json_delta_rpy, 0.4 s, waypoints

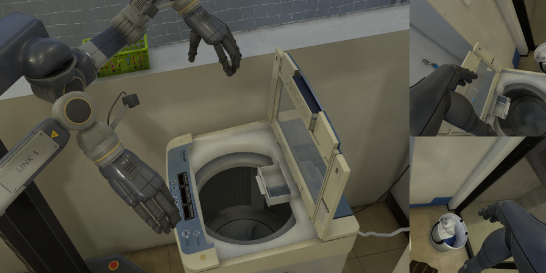R 487 83 1289, 0 0 -100, 100 0 0, 96, tips 15 -12 123, 21 106 124, 4 106 125, -13 107 122, -28 104 102. L 372 462 1345, 0 0 -100, -100 -2 0, 96, tips 15 12 123, 21 -106 124, 4 -106 125, -13 -107 122, -28 -104 102. Camera 876 -195 1929, -45 54 -71, 82 57 -8

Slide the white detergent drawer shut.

{"right": {"position": {"x": 0.0, "y": 0.2, "z": 0.0}, "rotation": {"roll": 0.1, "pitch": -0.1, "yaw": 0.0}}, "left": {"position": {"x": 9.6, "y": -1.8, "z": -162.2}, "rotation": {"roll": 0.9, "pitch": -3.7, "yaw": 12.7}}}
